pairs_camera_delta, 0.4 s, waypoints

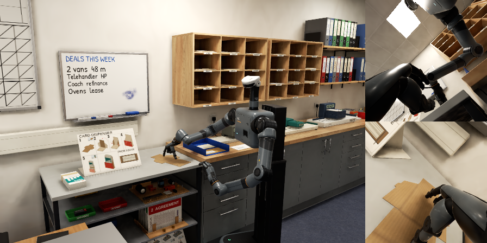R -100 277 2287, -1 98 20, -76 -14 64, 71, tips 17 -13 122, 29 105 124, 6 44 75, -13 40 67. L 150 337 2084, -61 -14 78, 0 98 19, 39, tips 17 -19 124, 26 -74 125, 6 -75 124, -15 -75 121. Base. Camera 1614, 0 -98 -19

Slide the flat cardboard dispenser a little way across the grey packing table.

R: position x=+0 y=+14 z=+3 rotation rx=-0.1 ry=+0.1 rz=-0.5 grip=+1 thumb thumb_x=+0 thumb_y=+0 thumb_z=+0 index index_x=+0 index_y=+0 index_z=+0 middle middle_x=+0 middle_y=+0 middle_z=+0 ring ring_x=+0 ring_y=+0 ring_z=+1 | L: position x=+0 y=+0 z=+0 rotation rx=-0.1 ry=+0.0 rz=-0.1 grip=+1 thumb thumb_x=+0 thumb_y=+0 thumb_z=+0 index index_x=+0 index_y=-1 index_z=+0 middle middle_x=+0 middle_y=+0 middle_z=+0 ring ring_x=+0 ring_y=+0 ring_z=+0 | base forward=+0 left=+0 turn_left=+0.0
